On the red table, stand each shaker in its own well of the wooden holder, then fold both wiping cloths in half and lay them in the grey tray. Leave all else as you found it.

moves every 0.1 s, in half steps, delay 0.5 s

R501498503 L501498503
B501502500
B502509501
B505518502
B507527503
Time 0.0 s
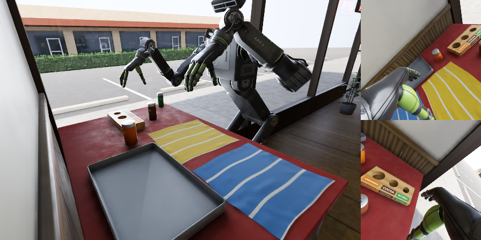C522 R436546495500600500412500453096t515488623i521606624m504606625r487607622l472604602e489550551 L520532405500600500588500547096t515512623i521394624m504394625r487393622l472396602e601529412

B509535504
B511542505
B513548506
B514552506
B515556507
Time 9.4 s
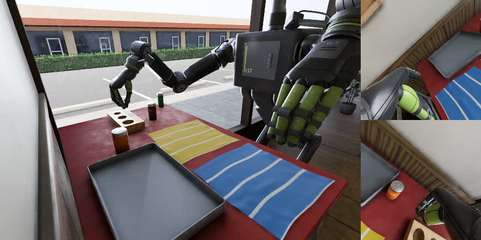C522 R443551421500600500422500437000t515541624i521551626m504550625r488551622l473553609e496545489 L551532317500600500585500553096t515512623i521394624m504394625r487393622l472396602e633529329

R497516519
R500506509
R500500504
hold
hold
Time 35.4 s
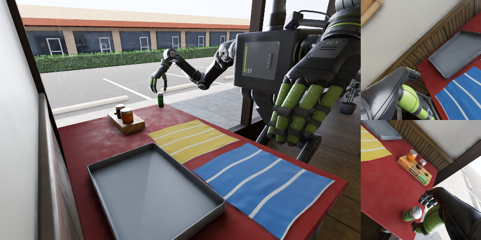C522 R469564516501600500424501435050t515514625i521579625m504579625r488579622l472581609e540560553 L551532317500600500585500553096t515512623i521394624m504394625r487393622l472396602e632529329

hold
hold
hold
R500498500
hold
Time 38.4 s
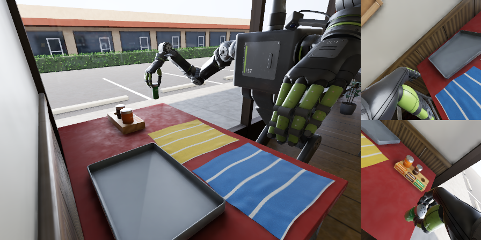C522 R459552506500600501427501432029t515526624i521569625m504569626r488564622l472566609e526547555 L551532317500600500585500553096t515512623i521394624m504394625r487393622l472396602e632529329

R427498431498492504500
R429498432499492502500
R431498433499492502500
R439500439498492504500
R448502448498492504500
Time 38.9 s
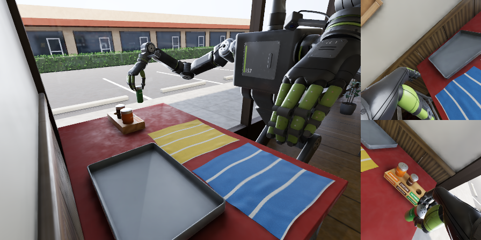C522 R438552488501600500431501427029t515526624i521570625m504569626r488564622l472566609e508539543 L551532317500600500585500553096t515512623i521394624m504394625r487393622l472396602e632529329

R463508462
R477514473
R491510487
R497502496
Rt502517496i499489497
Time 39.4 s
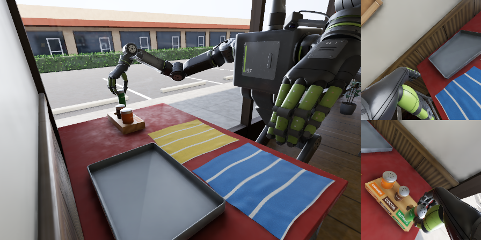C522 R420552472501600499437500422029t515526624i521570625m504569626r488564622l472566609e495535521 L551532316500600500585500553096t515512623i521394624m504394625r487393622l472396602e633529329

R503498499
hold
R501502498
R499506497
R499508497
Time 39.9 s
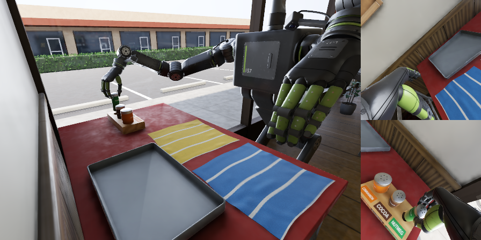C522 R416554469500600499437499422029t515525624i521569625m504569626r488564622l472566609e493534516 L551532316500600500585500553096t515512623i521394624m504394625r487393622l472396602e633529329

R499508497
R501508498
R503508499
R502508501
R502508501
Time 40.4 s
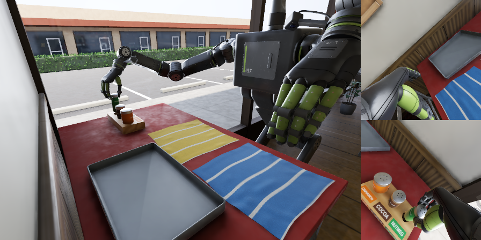C522 R416556468500600499437499422029t516525624i521569625m504569625r488564622l472566609e493535516 L551532316500600500585500553096t515512623i521394624m504394625r487393622l472396602e633529329

R502508501
R502510501
R502512501
R500514500
R500508500
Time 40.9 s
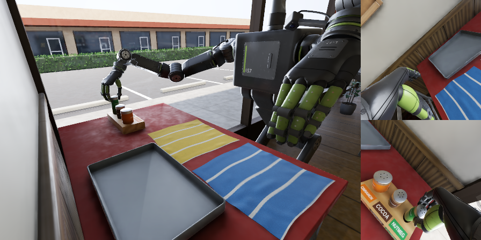C522 R416559467500600499437499422029t516525624i521569625m504569625r488564622l472566609e494536516 L551532316500600500585500553096t515512623i521394624m504394625r487393622l472396602e633529329

R502506501
R502508501
R502510501
R502510501
R500508500
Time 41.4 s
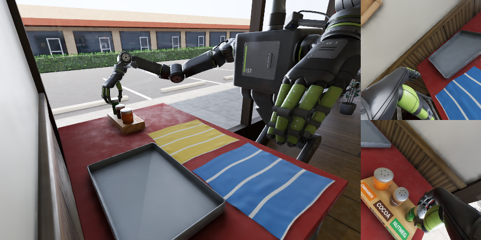C522 R416562468500600500437500422029t516525624i521569625m504569626r488564622l472566609e494537516 L551532316500600500585500553096t515512623i521394624m504394625r487393622l472396602e633529329

R500506500
R502502501
hold
hold
Rt500515496i500491498m500494498
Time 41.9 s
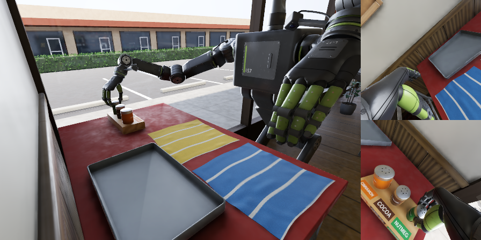C522 R416565468500600499437500422029t516525624i521569625m504569626r488564622l472566609e495539516 L551532316500600500585500553096t515512623i521394624m504394625r487393622l472396602e633529329

Rt500506499i500496499m500498499
Rt500499500i500501500m500501500r500501500l500501500
Rt500497500i500503500m500503500r500503500l500503500
Rt500496500i500505500m500505500r500505500l500505500
Rt500486500i500514500m500514500r500514500l499519500
Rt499488500i500511500m500512500l500517500
Rr500512500l501511499
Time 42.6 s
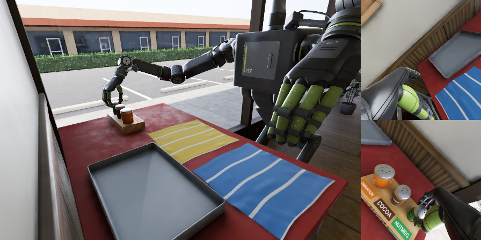C522 R416566467500600499437499422031t516524624i521570625m504569626r488564622l472566609e495539516 L551532316500600500585500553096t515512623i521394624m504394625r487393622l472396602e633529329

Rr500507500
hold
hold
R502482501t500501500
R502462501
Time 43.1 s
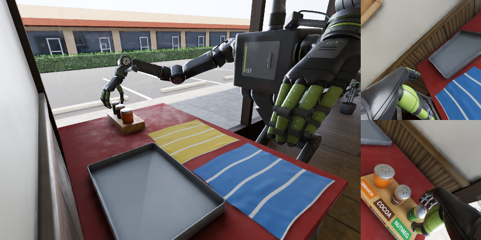C522 R416566467500600499437499422058t515510624i521583625m504583626r488579622l472585609e495539516 L551532316500600500585500553096t515512623i521394624m504394625r487393622l472396602e633529329

R502444501
R503436499
R502440501
R502450501
R502468501
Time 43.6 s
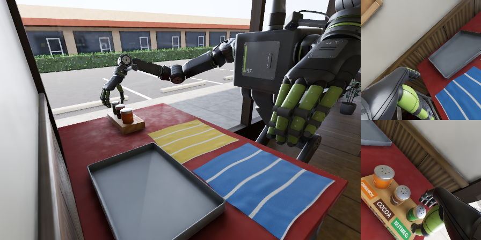C522 R416562468500600499437499422058t515510624i521583625m504584626r488584622l473586609e494538516 L551532316500600500585500553096t515512623i521394624m504394625r487393622l472396602e633529329

hold
hold
hold
hold
Li499500500m500504500
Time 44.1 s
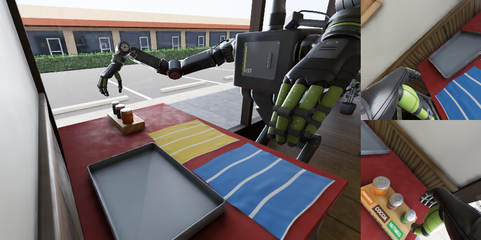C522 R416548468500600499437499422058t515511624i521583625m504584626r488584622l473586609e492531514 L551532316500600500585500553096t515512623i521394624m504394625r487393622l472396602e633529329

Li498500500m500524497r500516501l500505502
Li496500500m501550480r500543492l502529507
Li495500500m502554456r502561465l506557491
Lm502532458r503546448l507557463
Lm501511475l504531455
Ll500506469
Lm500501495l500500490
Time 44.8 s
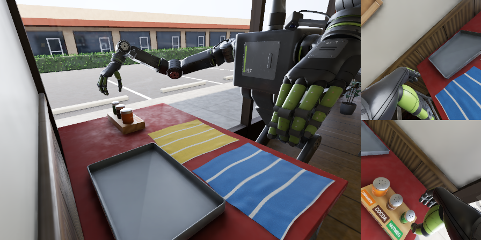C522 R416548467500600499437499422058t515511624i521583625m504584626r488584622l473586609e492531514 L551532316500600500585500553088t515512623i519394624m504423620r487415622l472406607e633529329

Lr500499496l501499496
Rt500498500i499502500m500497499
Rt500492501i498509501m500483491r500491498l500496501 Lr500500498l500500498
Rt500484500i496516500m501467475r500471484l503478497 Lr500500499l500500499
Rt500481499i495518498m502467459r502459461l507455477
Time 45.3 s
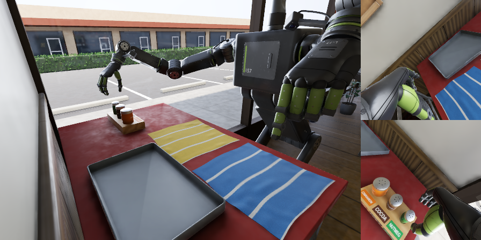C522 R416548467500600499437499422058t515511624i521583625m504584626r488584622l473586609e492531514 L551532316500600500585500553071t515512623i515396624m506456577r490461570l478461562e633529329

Rt500486498i496512498m502480461r502471454l505461459
Rr502488464l502481458
Rl500498475
Rm500500497r500500494
Rt500503501i500497501l501501496 L501498503t500497501i500503501
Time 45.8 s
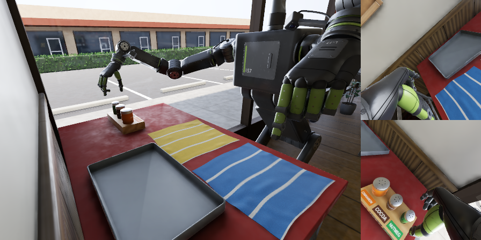C522 R416548467500600499437499422065t515495625i517600625m505550598r488552603l476558604e492531514 L551532316500600500585500553071t515512623i515396624m506456574r490460566l479461560e633529329

R519500494500502500500t500511501i500488501l501500498 L496504518t500488501i500512501
R541502484500506500500t500511501 L488510539502500501500t500489501
R566504474498508499500t500504501i500498500 L480518559t500496501i500502500
R583504467497510496500t500515501i500488501m500500498r500500498l500500499 L471526577502500501500t500485501i500512501m500500498r500500498l500500499
R589506463497510496500t500502500i500498500m500499500r500500499l500500501 L468528584504500502500t500496500i500504500m500500499r499500500l501500500
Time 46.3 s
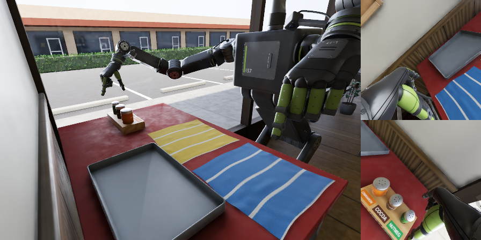C522 R416548467500600499437499422070t515488623i515603625m506544574r490540567l478539561e492531514 L551532317500600500585500553070t515512623i515397625m506456574r490460566l479461559e633529329

R593508461497510496500t501516500i501484500m500500499r500500498l500500499 L467528586t501482500i501518500m500500498r500500498l500500499
R594508462499512497500t501528497i502472496m500500497r500500497l501500497 L469528587503500504500t500505499i500494499m500500501r500500501l500500501
R594506462499512497500t500496499i500507499m500500501r500500501l501500500 L468528589e452514508
R594506462497512496500l500500502 L468530589502500501500t499509499e448506506
R593508461497510496500i499521500r500500502l500500502 L467528586504502502500e445498509
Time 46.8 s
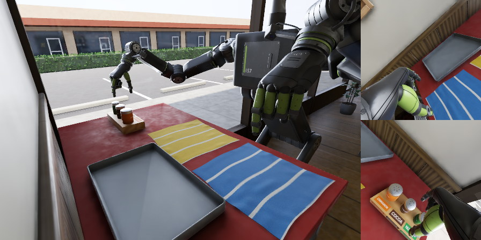C522 R434550460500600498432499427044t515506626i515586627m506544573r490540565l479539559e498541521 L544538333499600502585500553043t515494626i515414627m506456573r490460565l479461559e625534330

R593508461497510496500 L467528586e443504512
R593508461497512496500 L469528587504500502500e440500513
R593508461497512496500 L469532587504500502500e437506520
R593510461499512497500e500514469 L468534584503500504500e436520531
R586522464500512496500e497506479 L471542577503500504500
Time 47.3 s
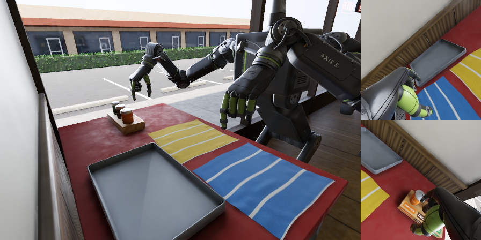C522 R459553449502600496424499435048t515504625i515591626m506543574r490540566l479539560e503549523 L535547357498600504585500553050t515498625i515409626m506456574r490460566l479461560e611537332

R580534468497510496500e503508486 L476554566504500502500
R561548474499506497500e506508501 L483560548
R538556485e513512511 L492560530
R519550494 L497550516
R510540498 L499538506
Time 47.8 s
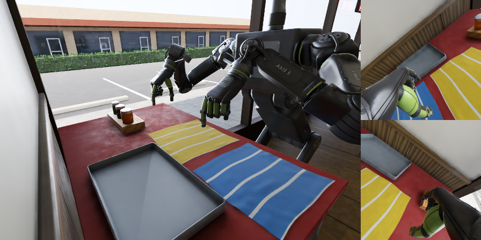C522 R484557438504600494417500445051t515502624i515592626m506543574r490540566l479539560e504554517 L525557380496600507585500553051t515498625i515408626m506456574r490460566l479461560e594541339

R503522499 L502520501501500498500
hold
hold
hold
hold
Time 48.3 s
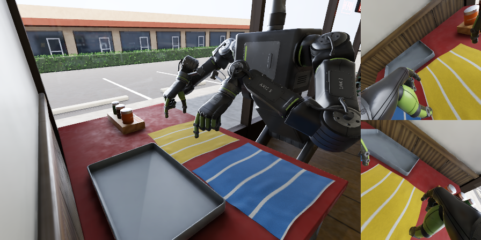C522 R494570434505600493415501447051t515502624i515592626m506543574r490540566l479539560e507558519 L522572388496600507585500553051t515498625i515408626m506456574r490460566l479461560e593549344

hold
R504498502
L503496499
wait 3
R502504501 L501506503
R502522501 L497524505
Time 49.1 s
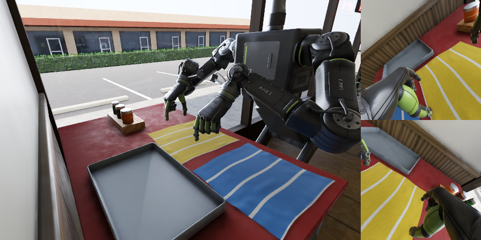C522 R494571434505600493415501447051t515502624i515592626m506543574r490540566l479539560e508558519 L523573388497600508585499553051t515498625i515408626m506456574r490460566l479461560e594550344

R502538501501500498500 L496538507
R502544501 L496544509501500503500
R502542501 L496544507
R502538501 L498538504
R502528501 L501528503
R502516501 L502518501
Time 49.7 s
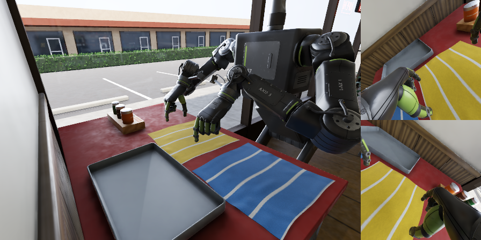C522 R494575434505600493415501447051t515502624i515592626m506543574r490540566l479539560e510560521 L522576389497600508585499553051t515498625i515408626m506456574r490460566l479461560e595552345

R503512499
L502512501t501499500
R500510500 L503510499t501499500i500499500
hold
hold
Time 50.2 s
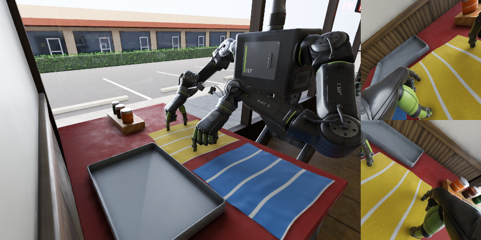C522 R494584434505600493415500447051t515502624i515592625m506543574r490540566l479539560e513562524 L521585390495600508585500553051t514499624i515409626m506456574r490460566l479461560e597555347

Rt500504500i500496500 Lt501495500i500503500
Rt500512500i500488500 Lt500487500i500511500
R502510501503502499500 L500512500499500497500t500486500i500512500
Rt500504500i500498500 L503510499t500494501i500504501
R502510501501500498500t501515500i501486500m500500499r500500499l500500499 L503510499t502477499i502521499m500500498r500500498l500500498
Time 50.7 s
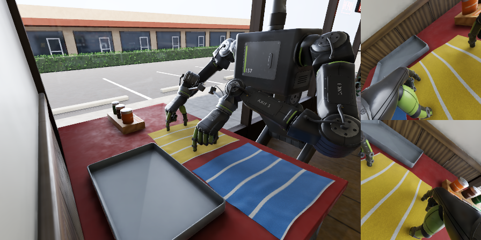C522 R494584434505600492415500447050t515502624i515592625m506543574r490540566l479539560e514562524 L521585390495600508585500553051t515498624i515408625m506456574r490460566l479461560e597555347

Rt502532497i503469497m500500497r500500497l500500497 L503510499501500498500t503461495i504538495m500500497r500500497
Rt504547490i505455490l501500497 Lt504453490i505545490m500500497r500500497l501500497
R500510500t504545487i505459487m500500497r500500497 L501510498t504457485i505539485m500500497r500500497
R494508499t504540484i503474487m500500497r500500497l501501497 L495506496t503467486i502522489m500500497r500500497l501499497
Rt502526489i502483492m500500497 Li503519491m500500497r500500497
R498504499m500500497r500500497l500500498 L500504496t503473487i504520490m500500497r500500497l500500498
R498506499t502527487i502480490m500500497r500501497l500500498 L499506497t504471486i504522489m500500497r500500497l500500498
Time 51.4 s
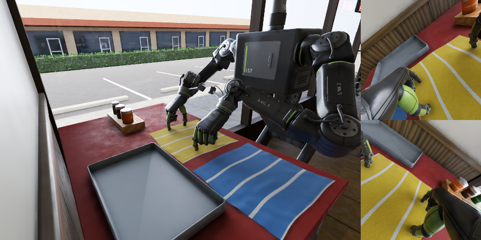C522 R495584435505600492415500447027t515516624i516572625m506543572r490540564l478539558e514562524 L522585390496600509585499552019t515480624i517435624m506456572r490460564l478461558e597555347

Rt503529485i503478488m500500497 Lt504470485i505524488m500500497l500500498
Rt504530485i504477487m500500497r500501498l500501498 L502508496t504469484i505525486m500500497r500499498l500499498
Ri504476487m500500497r500501498 Lt504470485i505525487
R500510500t503529486i504477488m500501498 Lt503473488i504521490m500499498l500499499
Rt503527487i504479489r499501499l500501499 Lt502477490i503518492r499499499l500499499
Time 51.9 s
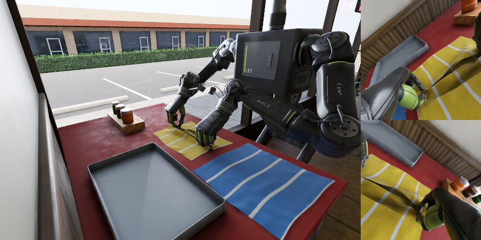C522 R495584434505600492415500447000t516538621i518552620m506544568r490540560l479540554e514562524 L521585390496600509585499553000t516462621i517447621m506456567r490460560l479460554e597556347

R499508502t503525489i504482491m500501499r499501499 L502508496t502480493i503515494
Rt502521492i503485494r500501499 Lt501486495i501510496r500499499
Rt502517494i502488496r500501499 Lt499490497i497506498r500498499
Rt502515495i502490497 Lt499494499i494502500
Rt501512496i501494498 Lt501496499i499500500
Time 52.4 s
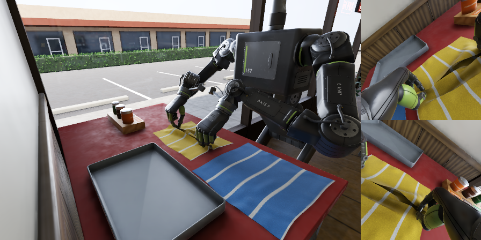C522 R494584434505600492415500447000t516538622i517551621m506544563r490541557l478541552e514562524 L521585390495600508585499553000t516461622i517447622m506455563r490459557l478459552e597555347

Rt500508498i500498500 Lt501498500i499499501m500500501r500500501
Rt500506499i500499501 Lm500501502r500501502l501501502
R500506500t501511497i501495499 L500506496t501493498i500504499m500501503r500501502
R500502500i501493497 L500502496t501488496i501508496m500500501l500500501
Rt501511496i501491496 Li501509496m500499499r500499499l500499499
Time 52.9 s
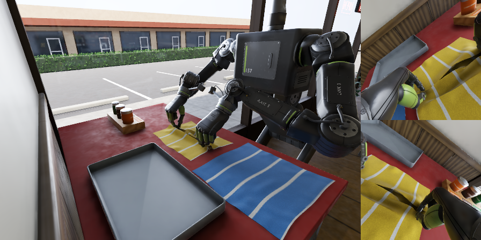C522 R494584435505600492415500447000t516537623i518551622m507545563r490543556l478542551e514562524 L521585391496600509585499553000t514462623i517447624m506455563r490457556l478458551e597555347

L502502496
Lm500500498r500499498
R500500500 L502500496m500500499l500500499
R499488497 L501490494
R498472495 L500474491
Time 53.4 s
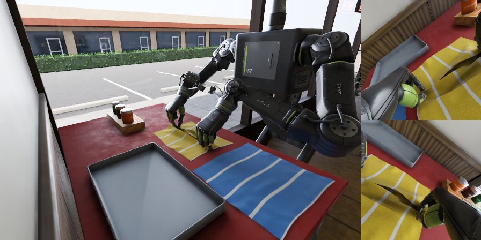C522 R494584435505600492415500447000t516539623i517553624m507545563r490543556l478542551e514562524 L521585390496600509585499553000t515461623i517447624m506456565r490458558l478459553e596555347

R496442489 L499446493
R497416488499500502500 L497422492499500502500
R499406484 L497410488
R497406479 L499408484e472454484
R496412462499498502500e448446439 L499414470497498501500
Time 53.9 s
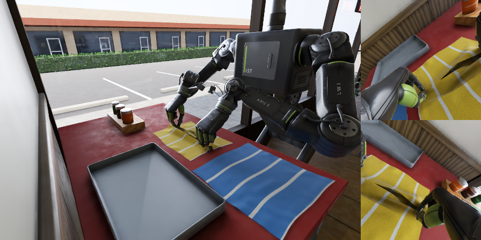C522 R494582434505600493415500447000t516539623i517553624m507545563r490543556l478542551e512562522 L521583389496600508585499553000t515461623i517446624m506455563r490457556l478458551e596554346

R496424445498498504500e443426443 L500424451
R498448428497496505500e460442436 L502444432496498505500
R502472414495494506500 L506466419494496508500
R503492408495494506500 L509488413496494509500
R501504407496496509500 L509502409496494509500
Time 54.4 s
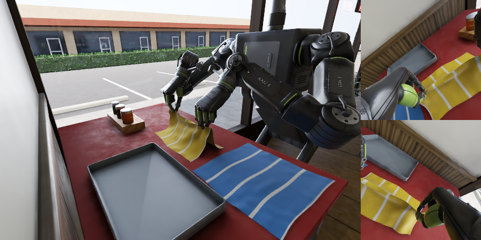C522 R492558428504600492415499447000t516539623i517553624m507545563r490543556l478542551e501553508 L520560384495600507585500553000t515461623i517446624m506455563r490457556l478458551e589544343

R501508407494496508500 L508508410494494508500
R502510410494496508500 L507510412494494508500
R500510418495496506500 L506508423495496506500
R501510429495496506500 L507506435496496505500
R500506449 L506504452496498505500
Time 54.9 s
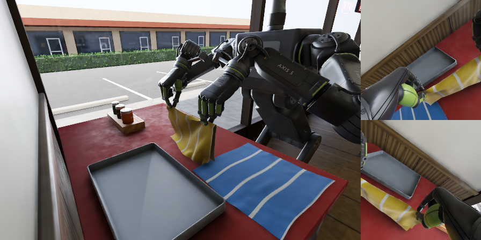C522 R492551404498599489418493443000t515539623i517553624m507545563r490543556l478542551e496545488 L521552362489599503582508556000t515461623i517446624m506455563r490457556l478458551e602539335

R499504466496498503500 L502502468498498504500
R500502482496498503500 L501498485498498504500
hold
L501498503
hold
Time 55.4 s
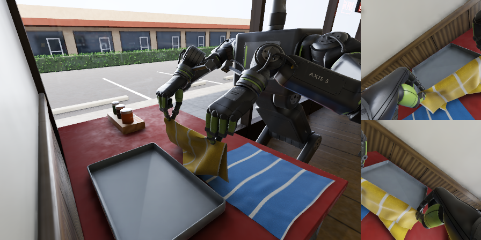C522 R492554383494599486420487441000t515539623i517553624m507545563r490543556l478542551e500544473 L522555341484599498580515559000t515461623i517446624m506455563r490457556l478458551e616537331

hold
hold
hold
R500498504 L500498504
hold
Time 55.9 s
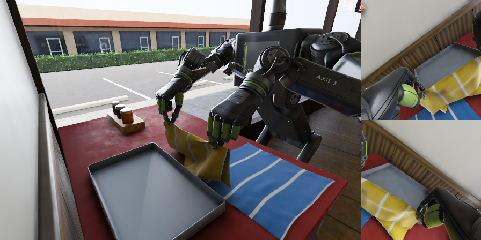C522 R492555380493599484421485440000t515539623i517553624m507545563r490543556l478542551e501544471 L522555339482598497579516559000t515461623i517446624m506455563r490457556l478458551e618537331

hold
hold
hold
hold
R482504491498500504500e496492500 L484504492499500502500
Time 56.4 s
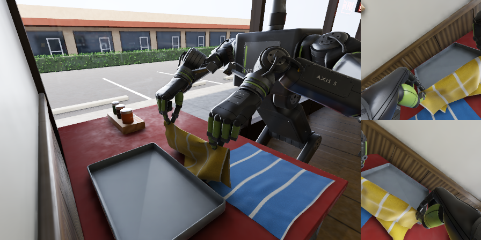C522 R491555380493599484421485440000t515539623i517553624m507545563r490543556l478542551e501544471 L522555339482598497579516559000t515461623i517446624m506455563r490457556l478458551e618537331

R464510478496500505500 L466512479496500505500
R452516470495500506500 L454518471495500506500
R451520467494500508500 L451522469496500507500e479510507
R451524467494500508500 L451526469496500507500e479510507
R453526468492500507500 L451528467494500508500
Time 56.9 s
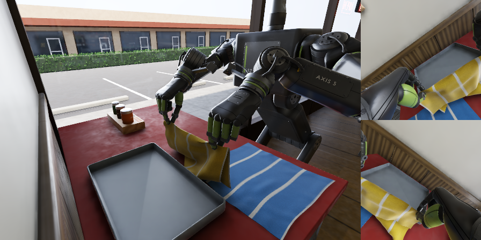C522 R490555379492598484421484441000t515539623i517553624m507545563r490543556l478542551e500543471 L521555338482598497579517559000t515461623i517446624m506455563r490457556l478458551e617538331

R453528468492500507500 L453530468494500508500
R455532469495500506500 L455532469495500506500
R455536469496500505500 L454534471495500506500
R455534469495500506500 L455534469
R456534467 L455534469497500505500
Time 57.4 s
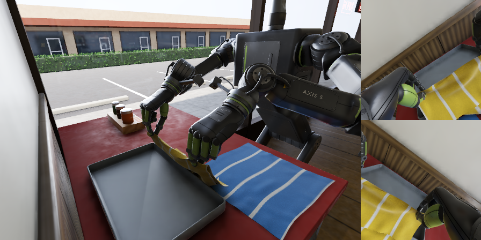C522 R476562370486597479422476442000t515539623i517553624m507545563r490543556l478542551e501543469 L507563329476597493578523559000t515461623i517446624m506455563r490457556l478458551e611541334

R458534468496500505500 L455534469496500505500
R457532470 L455534469
R459530471e517470455 L456530472496500503500
R467524477498500504500e512464457 L467522477497500505500
R477514484e515470465 L477516484
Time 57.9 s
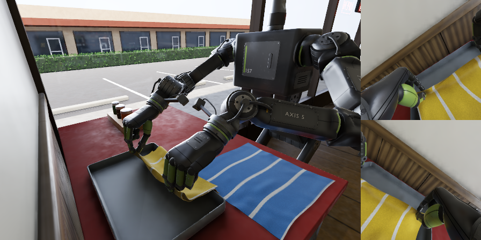C522 R463572360482595476424471442000t515539623i517553624m507545563r490543556l478542551e505543462 L494572319472595490577529558000t515461623i517446624m506455563r490457556l478458551e602545338

R488504492496500503500e511482478 L488504492
L497498501
hold
hold
hold
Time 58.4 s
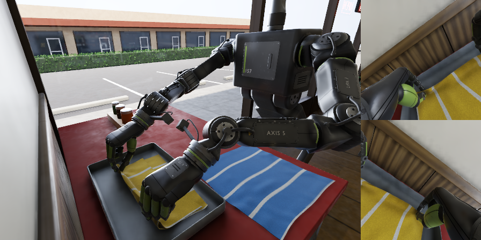C522 R453580352480595475424469443000t515539623i517553624m507545563r490543556l478542551e509536451 L484581311470595488576531557000t515461623i517446624m506455563r490457556l478458551e593546342

hold
R496482500t501508497i501494497m500500501r500500501 L495482497t501491497i501507497r500500501l500500501
R491462496t500499500i500502500m500500504r500498503l501498502e498466486 L489462495t501501500i500498500m500501504r500502503
R498436499t500489501i499512501m500499508r500498506l501498505e479452501 L497436501t500511501i499488501m500503506r500501505l500501504
R513418509t500485502i499515502m500499509r500498509l501498507e463448522 L514422507t500515501i499485501m500501506r500502505l501502505
R541426520502502496500l500499506e462462537 L544426515501500498500i499488501
